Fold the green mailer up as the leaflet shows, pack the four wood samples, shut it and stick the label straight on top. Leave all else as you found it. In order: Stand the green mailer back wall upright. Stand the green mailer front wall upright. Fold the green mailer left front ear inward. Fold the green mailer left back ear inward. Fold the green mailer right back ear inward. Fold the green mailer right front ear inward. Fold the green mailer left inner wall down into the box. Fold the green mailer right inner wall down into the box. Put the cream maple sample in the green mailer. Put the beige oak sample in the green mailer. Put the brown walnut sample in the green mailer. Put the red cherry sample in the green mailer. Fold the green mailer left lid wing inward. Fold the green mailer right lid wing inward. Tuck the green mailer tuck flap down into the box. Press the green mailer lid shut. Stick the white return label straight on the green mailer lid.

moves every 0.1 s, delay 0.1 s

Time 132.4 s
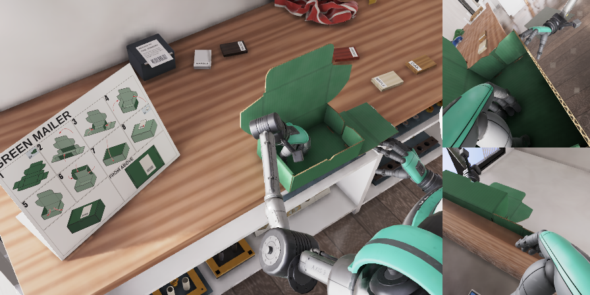C552 R617790464419530550474405516096t515491624i521602626m504602626r488602622l473601604e663741382 L548764448499600502418500443040t515481624i521427625m504425625r488425621l472423609e531719353

Lt501498500i500495501
hold
R499501501 Li500494501
Lt501497501i499494502
L499511499497500499500m500501500
L499512500494500497500i499493502
L499512501492500496500
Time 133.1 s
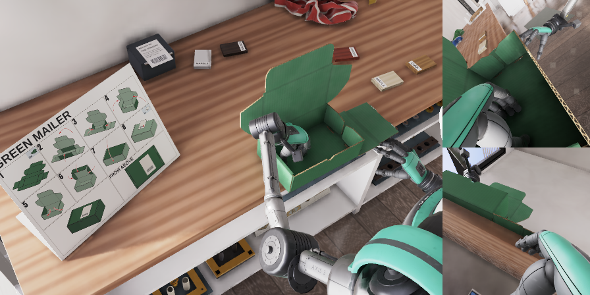C552 R617790464419530550474405516096t515491624i521602626m504602626r488602622l473601604e663741382 L548763448499600501418500443040t515480625i521427626m504425625r488425621l472423609e531718353

L499512500491499496500
L499511500493499497500
Lt502498499i500492500
Lm499499501
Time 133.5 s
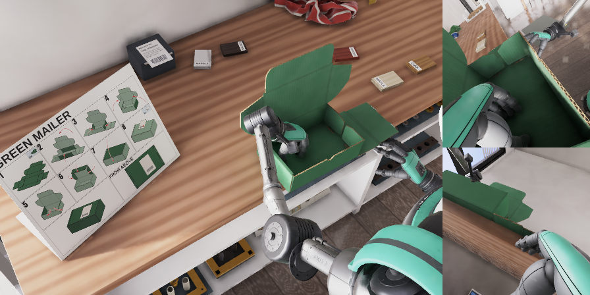C552 R617790464419530550474405516096t515491624i521602626m504602626r488602622l473601604e663741382 L548763448505600492418500443039t514481625i520427626m504426624r488425621l472423609e533714359

Li501492500m499499502
Li501493500
hold
Lm499497503
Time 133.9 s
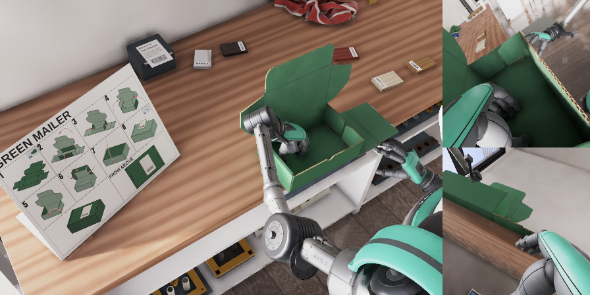C552 R617790464419530550474405516096t515491624i521602626m504602626r488602622l473601604e663741382 L548764448506599492418500443041t515481624i521423626m504427624r488425621l472423609e533714359

R503492505 Lt501494500i500503500m500498502
R508478510500499500500t500501501i500502500r500499500l499499500 Lt501488498i500508499m500500501
R509470512499497499500t500503501i499500500r500498500 Lt502482496i500512498m500502500
R506470511499494499500t500508502i500499500m500499500r500496500l499498501 Lt501482496i500511498
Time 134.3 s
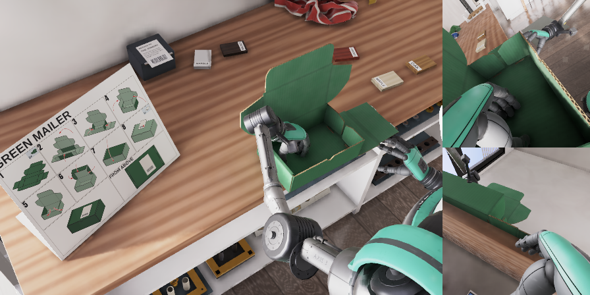C552 R618786466419530549474405516096t515491624i521602625m504602626r488602622l473600605e664741380 L548764448505600492418500443041t515480624i521423625m504427624r488425621l472423609e533714359

R502472510499492498500t500512502i500496501m500498500 L498510497t500494499i500506499m500501501
R500473509499491498500t500512502i500496501m500498500e519494507 L497510497t499514503i500496501m500496503r500498501
R497474508499489498500t500507501m500498500r500498500e521494511 L497511497i500493502m500495504
R494474507499486497500t500505500i500497501m500498500l500501500e520494516 Lt499513502i500492502m499494504
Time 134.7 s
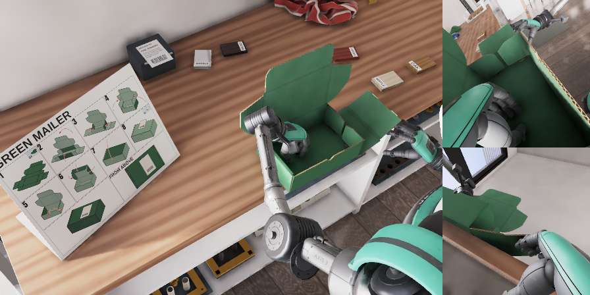C552 R620774470415534540470406515082t515502626i521599626m504600626r488598622l472596607e672739380 L549764448506600492418500443023t516468622i521431624m504429622r488427621l472423609e533714358

R491474506499484496500t500501500i500499501m500499500e518493519 Lt499511502i500493502m499494504
R489474506499484495500t500502499i500499500m500499500r500499500e517491522 Lt500511501i500493501r500498501
R486475504499485495500t500500499 Lt500510501i500493501m499493504
R483477502499486496500t500502500 Lt500509501i500493501r499500500
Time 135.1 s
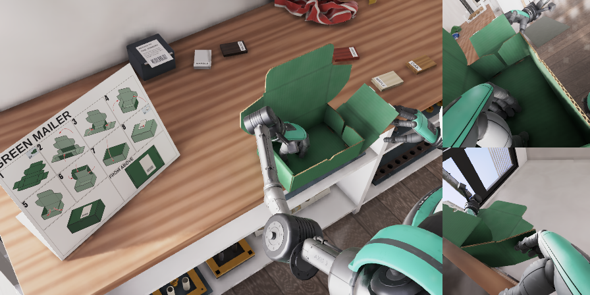C552 R617762471410539520462408508074t515507626i521594628m504598626r488597621l472597606e680735388 L548764448506600492418500443035t515477624i521428625m504428624r488425622l472423609e533714358

R480478501499486497500t500501500i500504499m500499500r500498500l500499501 Lt500507501m499492504
R479478501499487497500t500502500i500504499m500498500 Lm500491504
R477481500500489497500t500500499i500505499 Lr501500500
R476485498500491497500t500501500i500504499 L498512497t500504501i500496500m500490505
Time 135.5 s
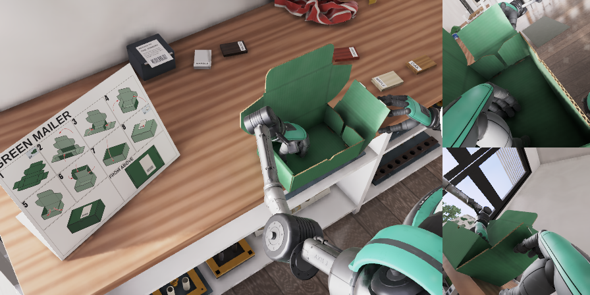C552 R609753470410544501456410501070t515509626i520590628m504597626r488595621l473595607e683733397 L548763448506600492418500443042t515483624i521425626m504428624r487425622l472423609e533714359

R475487497500492498500i500504498m500499500r500498500l499500500 Lt500503501i500497500
R475489496500494498500t500503500i501502499m500498500e499498511 Lt500502501m499489505
R474489495500495499500t500501500i501504498e498499510 L498512497t500501500i500503499
R474490495500495498500t500502500i501504498 Lt500500499i500504499m499488504
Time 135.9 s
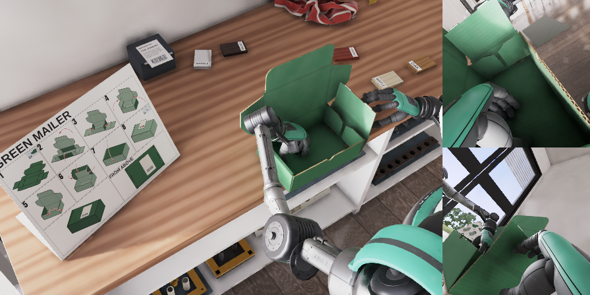C552 R599747468412547490453412495067t515510626i520588629m504595626r488594621l472593608e682732403 L548763448506600492418500443044t515484625i521421626m504428625r488425622l472423609e533714358

R476493495501491495500t500499500i500505498r500499500l500501500 Lt500500499m500487504
R479498496502486491500t500501500i500504498 Lt500499500i500502500
R482502497504482487500i500505498m500499500 Lt500497500m500487504
R484506497505480484500i501505498
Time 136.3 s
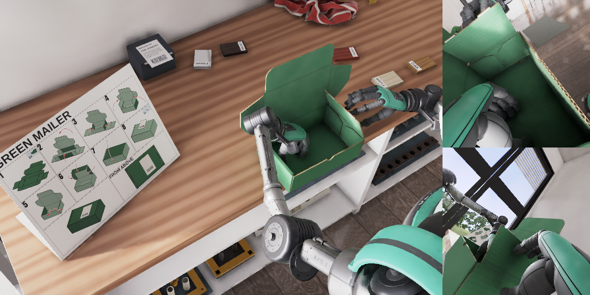C552 R590744465418553479448415487065t515511626i520587629m504594626r488593621l472593608e680730411 L548763448506600493418501442043t515484624i521425625m504427625r488425622l472423609e533715358

R487509497507482481500t500500499i501506498 L499512498m499487504
R490511498510486478500t500501500i501504498r499499500 Lt500497500m499486505
R493509499509492483500t500502500i501502498m500499500l500499500
R497505501504497492500t500503500i501500498m500497500r500497500l500498501 Lt500496500
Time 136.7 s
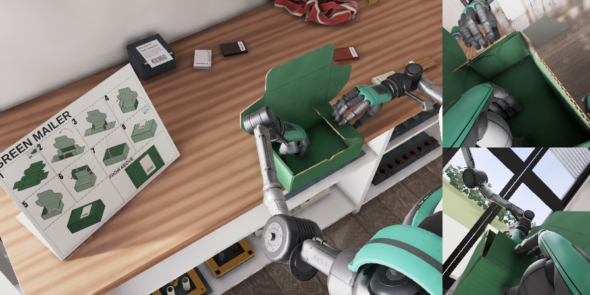C552 R585748463443575468434434463065t515512625i520589628m504593626r488592621l472593608e677723426 L548763448506600493418501442041t515483625i521426625m504427625r488425622l472423609e533715358

R499503501t500503499 Lt500497499
Rt500503499i501497499m500497500r500497500l500498501 Lm499486504
Rt500505499i500494500m500494500r500495500l500495501
Rt500505499i500493499m500493499r500494500l500494501 Lt500502500m499485505
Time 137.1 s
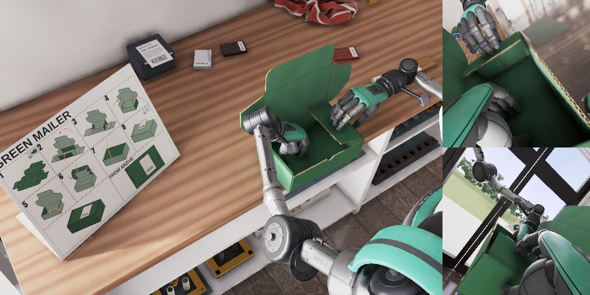C552 R585749463449580469431440459061t515515625i521590626m504592626r488589621l472591608e677722428 L548763448506600493418501443038t515479624i521426625m504427625r488425622l472423609e533715358

Rt500506499i500493499m500492499r500494500l500494500
Ri500494499m500493499r500495500l500495500 Lm499484505
Rt500502500m500494500r500494500l500495500
Rt500502500i500496500m500494500r500495500l500495500
